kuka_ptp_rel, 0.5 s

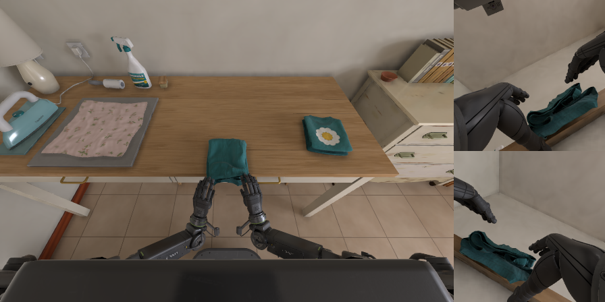R joints 4 27 -69 77 -125 -76 148, 392 -63 798, 93 33 -14, 15 0 99, 81, tips 13 -11 103, 18 86 105, 3 89 106, -11 90 102, -23 88 86. L joints 2 22 -63 71 -135 -81 151, 383 56 800, 95 -32 -3, -3 -1 -100, 81, tips 13 11 103, 18 -89 104, 3 -90 106, -10 -90 102, -23 -88 86. Torso joints 743. Base. Head 0 54. Camera 124 0 1403, 58 0 -81, 0 -100 0

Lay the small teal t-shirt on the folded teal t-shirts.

R: PTP_REL {A1 1.57, A2 -1.11, A3 2.38, A4 -1.56, A5 -0.39, A6 2.61, A7 1.89}
L: PTP_REL {A1 2.06, A2 -2.69, A3 3.43, A4 -4.52, A5 -3.03, A6 0.36, A7 3.67}
